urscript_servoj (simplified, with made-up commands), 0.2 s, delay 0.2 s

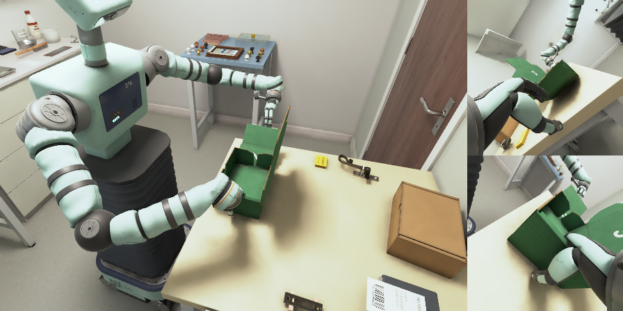R joints 55 40 -40 87 108 -84 -24, 522 -102 15, 7 0 -100, 4 100 0, 28, tips 13 18 104, 17 56 105, 3 61 106. L joints 35 59 -19 70 159 -92 -57, 510 317 64, 12 -53 -84, -16 83 -54, 50, tips 13 -8 104, 18 -70 105, 3 -71 105. Torso joints 240. Base. Camera 700 -616 677, -26 73 -63, 94 35 1
right: servoj([0.9567, 0.7014, -0.7052, 1.5100, 1.8843, -1.4581, -0.4141])
right: rq_move(167)
right: set_thumb([0.013, 0.018, 0.104])
right: set_index([0.017, 0.056, 0.105])
right: set_middle([0.003, 0.061, 0.106])
left: servoj([0.6160, 1.0360, -0.3235, 1.2270, 2.7713, -1.6132, -1.0036])
left: rq_move(96)
left: set_thumb([0.013, -0.008, 0.104])
left: set_index([0.018, -0.070, 0.105])
left: set_middle([0.003, -0.071, 0.105])
set_torso([0.240])
set_base([0.000, 0.000, 0.0000])

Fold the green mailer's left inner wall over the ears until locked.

right: servoj([0.9474, 0.6897, -0.7122, 1.4964, 1.8613, -1.4485, -0.4274])
right: rq_move(133)
right: set_index([0.019, 0.078, 0.106])
right: set_middle([0.003, 0.062, 0.106])
left: servoj([0.5931, 0.9447, -0.2538, 1.1483, 2.7608, -1.6888, -1.0141])
left: set_index([0.018, -0.071, 0.105])
